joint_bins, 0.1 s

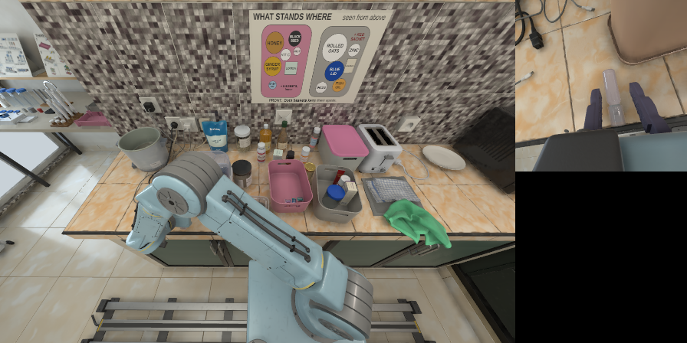R joints -62 52 17 99 -103 69 122, 354 503 920, 74 -4 -67, -5 -100 1, 37. Torso joints 572. Base. Head 0 49. Camera 18 185 1557, 66 0 -75, 0 -100 0

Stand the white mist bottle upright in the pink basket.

126 133 125 127 122 129 135 132 128 128 128 128 128 128
